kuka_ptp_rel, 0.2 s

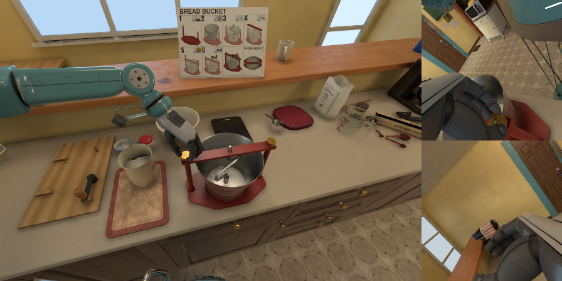R joints 64 71 -33 127 16 -95 146, 505 -446 530, 99 0 -14, 0 -100 0, 40, tips 15 19 124, 21 74 125, 4 74 125. L joints 99 40 -103 98 125 -60 -61, 414 107 216, 0 1 -100, 28 96 1, 18, tips 18 -31 123, 23 -63 124, 5 -66 125. Torso joints 433. Base. Head 5 46. Camera 112 7 591, 70 6 -72, 8 -100 0

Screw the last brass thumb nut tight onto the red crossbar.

R: PTP_REL {A1 0.11, A2 -0.01, A3 0.05, A4 0.01, A5 0.07, A6 -0.07, A7 -0.08}
L: PTP_REL {A1 -1.67, A2 -7.82, A3 1.90, A4 -10.92, A5 3.93, A6 -15.97, A7 -21.70}
L: GRIP(3.3)
